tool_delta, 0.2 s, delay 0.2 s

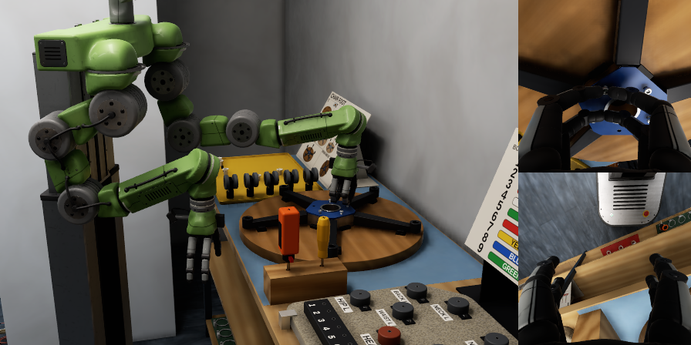R -143 724 1451, 0 100 0, 15 0 99, 126, tips 18 -74 147, 18 74 147, -18 74 147, -18 -74 147. L 241 700 1800, -6 100 0, -39 -2 -92, 4, tips 18 11 131, 18 -10 132, -18 -6 130, -18 6 130. Base. Camera 782, 0 32 95, 100 1 0

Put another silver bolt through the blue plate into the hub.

R500500500 L500500501t500501500i500500500 B500500500
